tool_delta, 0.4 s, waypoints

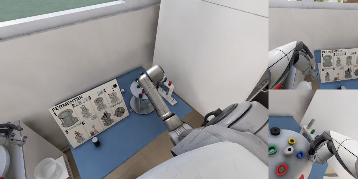R 156 649 613, 0 100 -1, 51 0 86, 23, tips 15 31 134, 27 70 136, 7 70 136, -11 45 63. L -437 495 208, 40 82 41, 72 0 -70, 18, tips 16 -27 122, 18 -75 123, 7 -47 80, -11 -43 71. Base. Head -34 48. Camera 1617, 0 74 67, 100 0 0

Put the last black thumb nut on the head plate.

R499501500500500395512t499495500i499507499m500505500r500499506 L501500500500500500499t500500500i500500500m500500500r500499500 B500500500 E500500
